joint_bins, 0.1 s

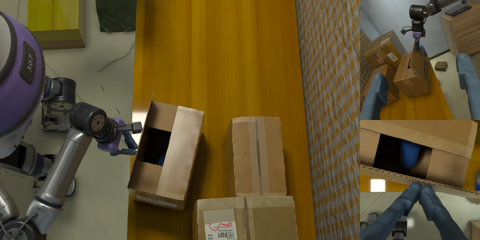R joints 73 55 -68 123 -119 96 75, 482 -263 1009, 42 -10 -90, -23 -97 0, 0. L joints 44 39 -10 102 -57 85 -52, 451 189 1192, -7 -98 -19, -98 10 -16, 100. Torso joints 247. Camera 612 -622 2263, 0 33 -94, 100 0 1

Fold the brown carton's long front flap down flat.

124 128 124 126 110 119 128 0 128 128 128 128 128 128 128 255 128
